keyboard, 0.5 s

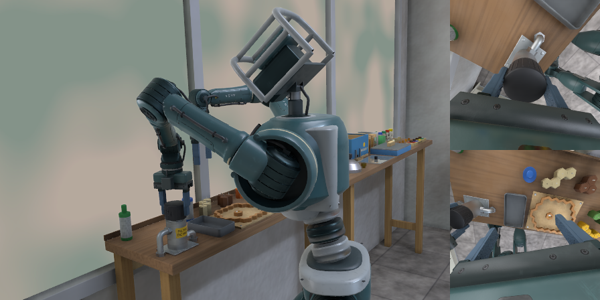R -89 262 1454, 0 100 0, 29 0 96, 110. L -171 384 1253, 1 100 0, 94 -1 -34, 65. Base. Camera 1379, -1 16 99, 100 5 0

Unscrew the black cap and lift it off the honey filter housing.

L> d1 e18 z15
